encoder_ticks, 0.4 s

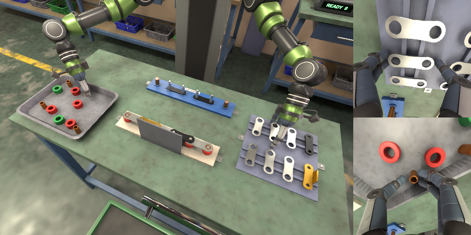R joints 47 -3 85 40 -85 83, 372 -425 873, 0 0 -100, -70 -71 0, 24, tips 0 -21 146, 12 20 146, -12 20 147. L joints 26 -8 89 30 -52 128, 428 343 861, -2 0 -100, 97 -23 -2, 98, tips 0 58 145, 12 -57 146, -12 -57 147. Torso joints 816. Base. Camera 884 43 1439, -62 -9 -78, -18 98 2
2578,2011,3018,2508,1079,2997,24,0,-21,146,12,20,146,-12,20,147,2345,1954,3055,2392,1453,3506,98,0,58,145,12,-57,146,-12,-57,147,816,0,0,2048

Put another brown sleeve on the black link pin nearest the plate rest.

2578,2011,3019,2508,1079,2998,10,0,-13,146,12,13,146,-12,12,147,2344,1954,3055,2391,1453,3506,98,0,58,146,12,-57,146,-12,-57,147,816,0,0,2048
